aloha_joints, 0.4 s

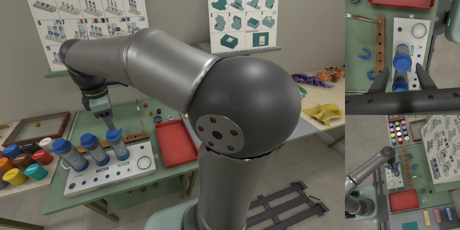R joints -25 4 12 96 -1 80 117, 385 249 264, 0 0 -100, -99 -17 0, 54. Torso joints 447. Base. Camera 12 126 603, 70 -20 -69, -28 -96 0
[-0.432, 0.073, 0.209, 1.677, -0.016, 1.394, 2.044, 0.49, 0.447, 0.000, 0.000, 0.000]

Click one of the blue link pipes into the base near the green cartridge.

[-0.437, 0.161, 0.217, 1.594, -0.064, 1.381, 1.942, 0.54, 0.447, 0.000, 0.001, 0.000]
